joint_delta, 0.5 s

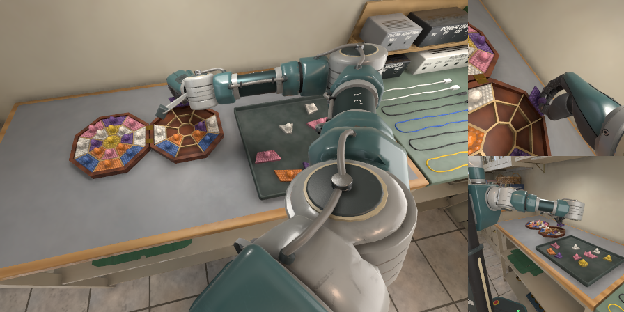R joints 63 71 -80 114 16 -57 73, 588 -313 873, 34 -18 -92, 92 -11 36, 7, tips 15 35 124, 24 60 125, 6 54 125, -10 43 56, -22 42 51. Torso joints 636. Base. Head -46 57. Camera 101 -55 1343, 37 -39 -84, -72 -69 0

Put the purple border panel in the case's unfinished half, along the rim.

R483486499484496491524493t501510497i498489496m500498499r500499500l500500500 B500500500 E500500
